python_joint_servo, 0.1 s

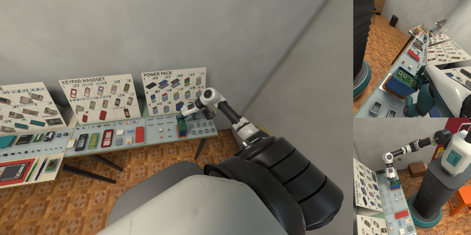R joints 3 43 85 -95 77 102, 386 -283 895, 4 10 -99, 35 93 10, 29, tips 16 16 107, 16 78 108, 6 44 74, -9 40 66, -21 39 60. Torso joints 414. Base. Head -29 54. Camera 57 -41 1506, 50 -28 -82, -48 -88 0
arm.servo_j([0.049, 0.755, 1.483, -1.660, 1.352, 1.772])
arm.gripper.move(0.029)
arm.move_thumb(0.016, 0.016, 0.107)
arm.move_index(0.016, 0.078, 0.108)
arm.move_middle(0.006, 0.044, 0.074)
arm.move_ring(-0.009, 0.040, 0.066)
arm.move_little(-0.021, 0.039, 0.060)
torso.move(0.414)
base.move(0.000, 0.000, 0.000)
head.move(-0.500, 0.950)

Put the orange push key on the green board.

arm.servo_j([0.066, 0.761, 1.606, -1.748, 1.402, 1.921])
arm.gripper.move(0.030)
arm.move_ring(-0.009, 0.040, 0.065)
base.move(0.000, 0.000, 0.001)
head.move(-0.498, 0.951)
